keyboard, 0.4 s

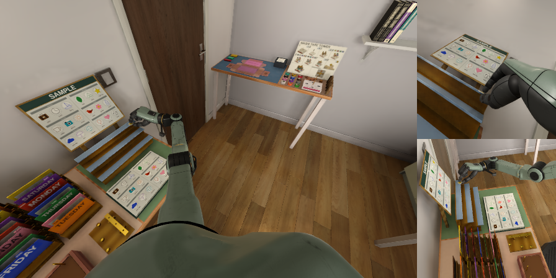R -440 575 640, -83 56 8, -55 -83 14, 0, tips 19 43 149, 22 69 150, 8 52 90, -14 48 80. Base. Camera 722, 0 75 66, 100 0 0

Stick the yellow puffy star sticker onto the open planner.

> a3 r11
